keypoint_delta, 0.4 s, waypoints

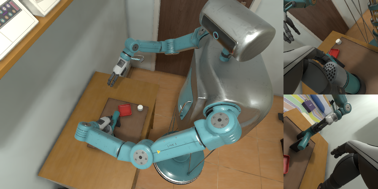R -152 840 694, -31 95 -3, -49 -18 -86, 96, tips 15 -12 123, 21 106 124, 4 106 125. L -192 928 405, 0 100 0, -40 1 -91, 69, tips 15 -5 124, 21 -89 125, 4 -88 125. Base. Camera 1107, 0 82 57, 100 0 0

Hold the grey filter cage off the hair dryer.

R500501500500501499500500499 L500501500507500516492501483t500488500i500511500m500511500 B500500500
